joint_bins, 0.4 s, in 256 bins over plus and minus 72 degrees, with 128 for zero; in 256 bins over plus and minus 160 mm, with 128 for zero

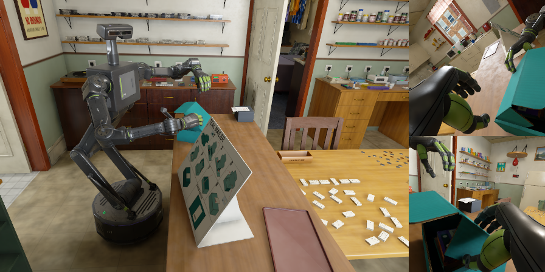R joints 48 42 -45 86 121 -48 -30, 533 -85 987, -11 74 -67, 66 55 51, 60, tips 15 10 124, 21 86 125, 4 85 125, -13 81 121, -28 81 109. L joints 72 57 -53 109 90 -51 -3, 516 143 1112, 27 -33 -90, -57 70 -43, 45, tips 15 -18 124, 21 -77 125, 4 -79 125, -13 -79 122, -27 -81 109. Torso joints 413. Base. Camera 927 -1284 1538, -23 87 -44, 96 27 3

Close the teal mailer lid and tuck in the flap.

128 128 128 128 128 128 128 159 128 128 128 128 129 128 128 128 128 128 128 129 128 128 128 131 120 123 152 71 116 193 125 128 130 128 128 127 128 128 128 128 128 128 128 128 128 128 128 128 128 128
